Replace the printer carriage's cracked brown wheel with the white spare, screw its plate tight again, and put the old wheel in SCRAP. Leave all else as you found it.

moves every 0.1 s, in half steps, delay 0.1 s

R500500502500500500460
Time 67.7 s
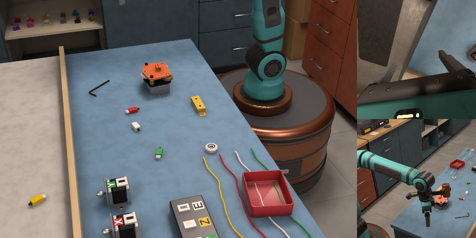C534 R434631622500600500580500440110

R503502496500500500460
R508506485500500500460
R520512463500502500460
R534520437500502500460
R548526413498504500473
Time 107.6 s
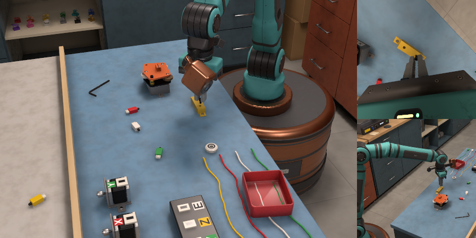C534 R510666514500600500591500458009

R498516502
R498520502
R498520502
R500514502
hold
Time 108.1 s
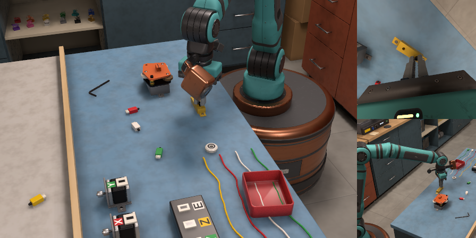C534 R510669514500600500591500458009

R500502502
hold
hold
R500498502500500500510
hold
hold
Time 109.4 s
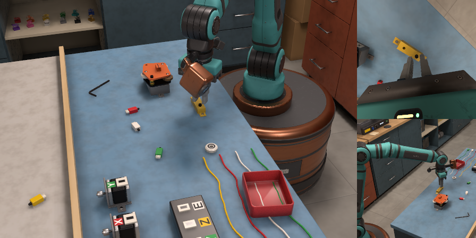C534 R510666514500600500588500453019

R484434514500622500500
R472436522500636500500
R460450531500642500500
R446466539500642500500
R435480546500642502500
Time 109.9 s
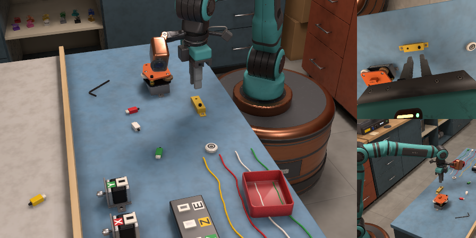C534 R506654517501600500527500404019

R426492554502644502500
R422496556502644500500
R418500557502644500500
R419500559502642500500
R419500559502642500500
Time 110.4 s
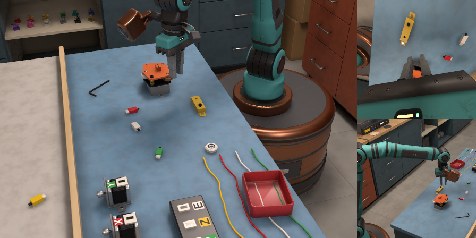C534 R491652526501600499432500427019

R422504556502642500500
R430514549502642500500
R446526539502630500500
R467532524502606500500
R486532514500572502500
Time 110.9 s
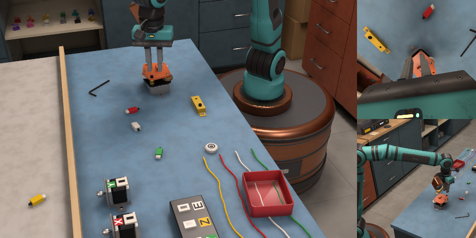C534 R476654536501600500402501518019

R495528507500540502500
R499522504
hold
hold
hold
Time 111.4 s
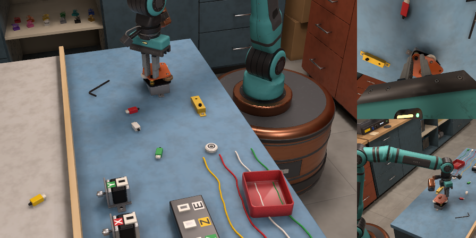C534 R474659538500600500413500549018

hold
R500500502500498500481
hold
hold
hold
R498500502500476500500
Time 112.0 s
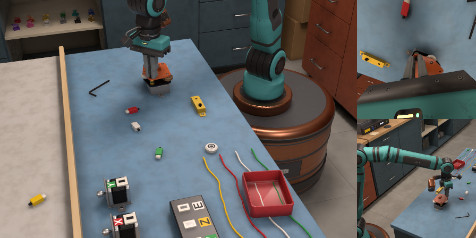C534 R474660537500600500412500548008

R498500502500434498500
R498500502500394498500
R500500502498372500500
R500500502498362500500
R500500504498360502500
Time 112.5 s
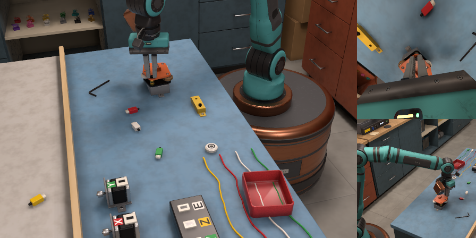C534 R474660537501600500400501493008

R500500504498358500500
R500500504498358500500
R500500504498358500500
R500500504498360500500
R500500504498360500500
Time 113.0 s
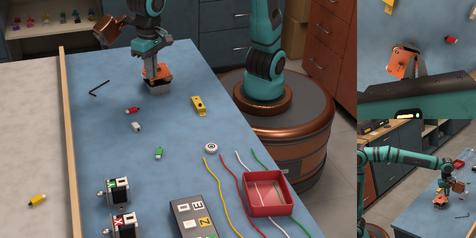C534 R474660537500600500453500412008

R500500504500358500500
R500500504500358500500
R500500504500358500500
R500498504500360498500
R500498504500360498500
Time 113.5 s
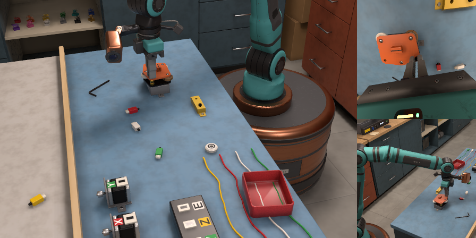C534 R474659537500600500549501413008

R500498504500358498500
R500498504500358498500
R500498504500358498500
R500498504500360498500
R500498504500358498500
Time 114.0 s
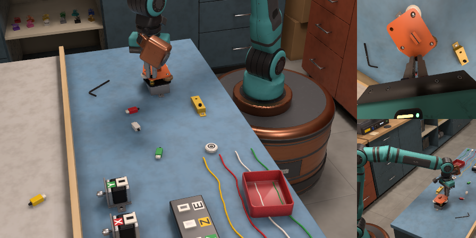C534 R474659537500600500600500495008

R500498504500358498500
R500498504500358500500
R499498504500360500500
R499498504500360500500
R499498504502360500500
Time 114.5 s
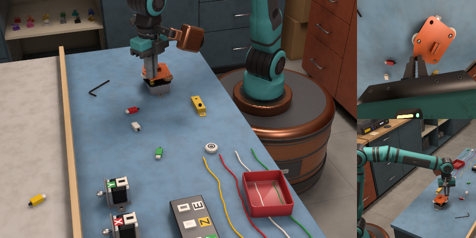C534 R474659537500600499558501582008

R499498504502358500500
R499498504502358502500
R499498504500358502500
R499498504500368502500
R499498504500408500500
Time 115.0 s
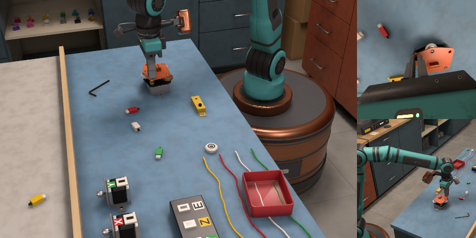C534 R474659537500600499462501593008

hold
R500498504500482502500
hold
hold
R499498504502508500510
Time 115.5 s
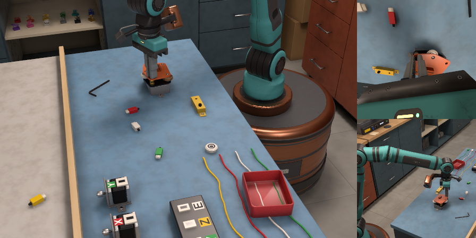C534 R474659537500600499435500576008

R499498504502546500508
R500500502500590500500
R500500502500622500500
R500500502500636500500
R500500502500640498500
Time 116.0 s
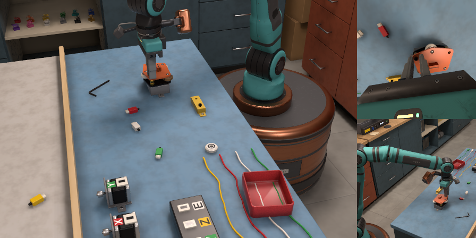C534 R474659538500600500478500598016

R500500502498642500500
R500500502498642500500
R500498504498642500500
R500500502498642500500
R498500502498642500500
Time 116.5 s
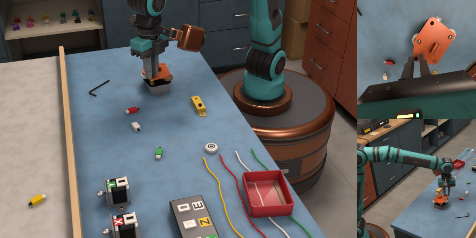C534 R474659538500600500571500570016

R498500502500642500500
R498498502500640500500
R500498504500640500500
R500500504498642500500
R500500504498642500500
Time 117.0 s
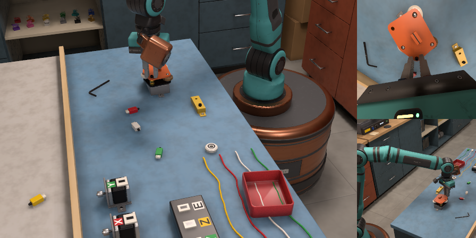C534 R474659537500600501598500478016

R500500502500642502500
R500500502500642502500
R500500502500642502500
R500498502500642500500
R498498502500640500500
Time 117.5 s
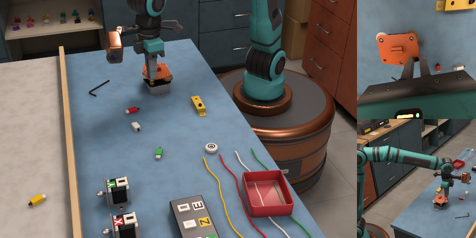C534 R474660538500600500533500406016

R498498502500640500500
R498500502500642500500
R500500504500642500500
R500500504502642500500
R500500502502642500500
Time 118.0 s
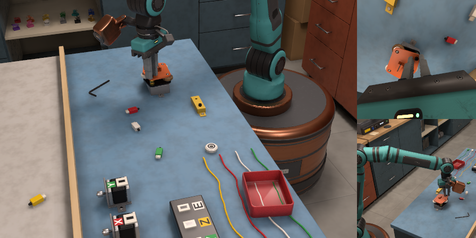C534 R474660538500600499438500422016

R500500502502642500500
R500500502500642500500
R500498502500640500500
R498498502500640500500
R498500502500614498500
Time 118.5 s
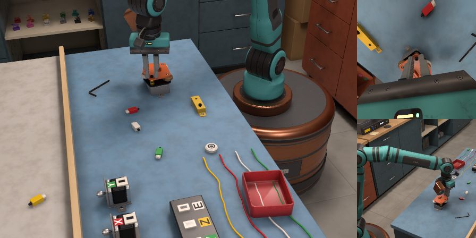C534 R474660537500600500401500511016

R498500502500570498500
hold
hold
R500498504500502500500
hold
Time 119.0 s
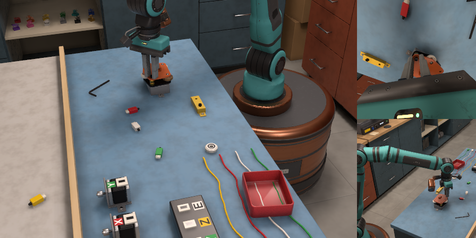C534 R474660537500600500413500549016

hold
R500500502500500500484
hold
hold
hold
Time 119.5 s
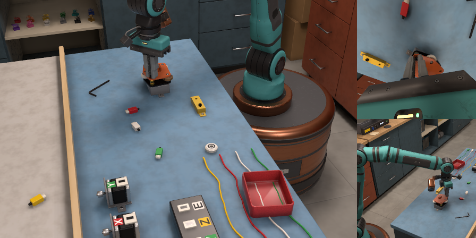C534 R474660538500600500413500550009

R498500502500490500500
R498500502500450500500
R498500502500408500500
R498500502500376500500
R500500502498364500500
R500500502498360500500
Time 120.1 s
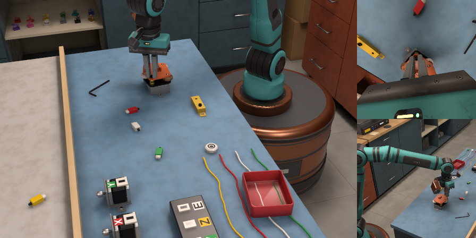C534 R474660538500600500401500511009

R500500502498360500500
R500500502498360500500
R500500502498358500500
R500500502498358500500
R500500502498358500500
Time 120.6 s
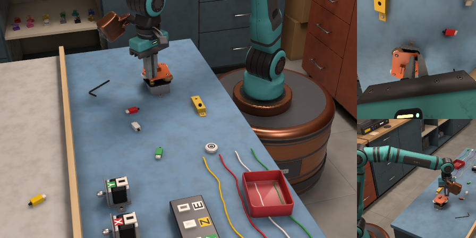C534 R474660537500600501437501423009

R500500504498360500500
R500500504498360500500
R500500504498358500500
R500500504500358498500
R500500504500358498500
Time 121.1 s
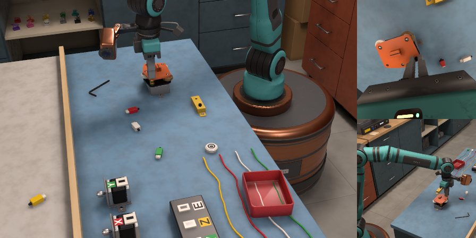C534 R474659537499600500532500405009

R500498504500358498500
R500498504500358498500
R500498504500360498500
R500498504500360500500
R501498506500360500500
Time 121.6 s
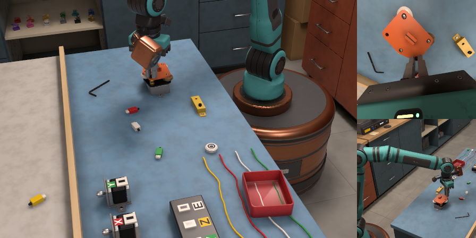C534 R474659537500600500597500476009

R501498506500358500500
R501498506502358500500
R499498506502358500500
R499498504502358500500
R499498504502358500500
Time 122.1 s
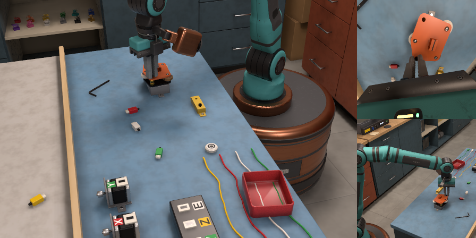C534 R474659537499600499572501569009

R499498504502360500500
R499498504502360500500
R499498504502360500500
R499498504500360502500
R499498504500390502500
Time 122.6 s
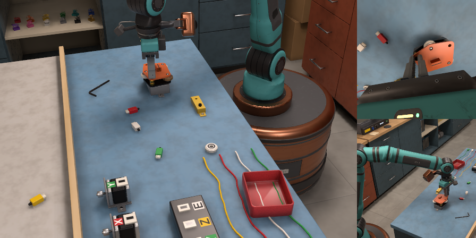C534 R475659537501600500480501598009

R499498504500434502500
hold
hold
hold
hold
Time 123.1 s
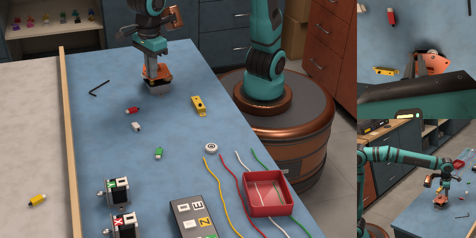C534 R474659537500600500436500577009

R498498502500544500510
R498498502500590500507
R498498502500626500500
R500500502500638500500
R500500502500640500500
